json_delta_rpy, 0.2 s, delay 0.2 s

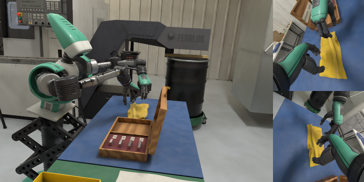R 477 -39 937, 0 0 -100, 45 90 0, 50, tips 15 14 124, 24 80 126, 7 79 125, -10 40 66, -21 40 60. L 536 97 936, 0 0 -100, -44 90 0, 51, tips 15 -14 124, 24 -80 125, 6 -80 125, -10 -40 66, -21 -39 60. Base. Camera 668 -1249 1344, -12 96 -27, 99 14 5

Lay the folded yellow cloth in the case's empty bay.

{"right": {"position": {"x": -2.4, "y": 21.1, "z": 0.1}, "rotation": {"roll": -0.1, "pitch": 0.0, "yaw": 8.0}}, "left": {"position": {"x": 4.3, "y": -21.9, "z": -1.2}, "rotation": {"roll": 0.0, "pitch": 0.1, "yaw": -7.5}}}
